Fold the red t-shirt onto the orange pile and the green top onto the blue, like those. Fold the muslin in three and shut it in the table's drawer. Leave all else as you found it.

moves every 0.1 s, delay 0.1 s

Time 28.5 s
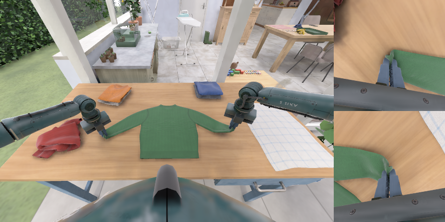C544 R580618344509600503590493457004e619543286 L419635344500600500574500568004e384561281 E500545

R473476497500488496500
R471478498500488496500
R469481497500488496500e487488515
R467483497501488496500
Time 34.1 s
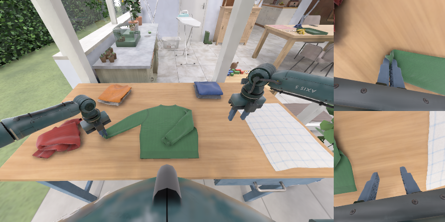C544 R585603345501600501600499503046e623538281 L419635344500600500574500568004e384561281 E500545

R510500501
hold
hold
hold
hold
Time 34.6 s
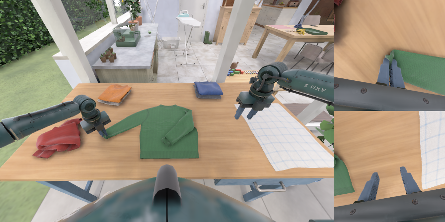C544 R587603345500600500600500501046e623538280 L419635344500600500574500568004e384561281 E500545

R498500501
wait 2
R500501500
hold
L501500500500501500500
R500500500 L504490500500505502500
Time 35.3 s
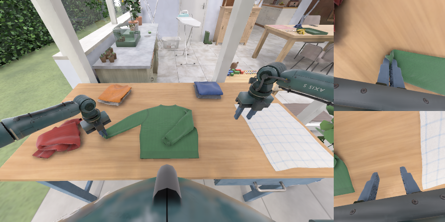C544 R587603345500600500600500501046e623539280 L419635344500600500574500568004e384561281 E500545

L508478499500510503500
L512471499500513504500
L515470499500513505500
L519472499501513505500
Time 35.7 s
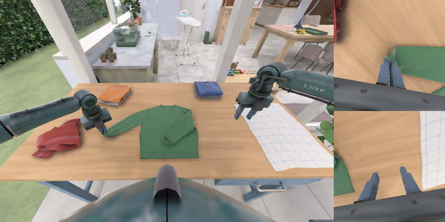C544 R587603345500600500600500501046e623538280 L423626343495600501583503556004e385558283 E500545

L521474499501513504500
L523475498500513504500
L526477498500513504500e511490516
L529479498500513504500e513491517
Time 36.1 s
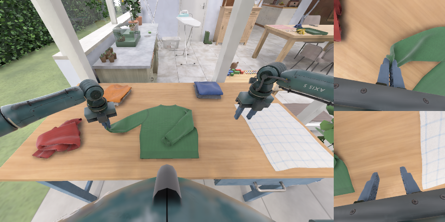C544 R587603345500600500600500501046e623538280 L433614343489599504592509539004e388554288 E500545

L531481498500513504500
L532483498501512504500
L534486498501512504500
L535489497500513504500
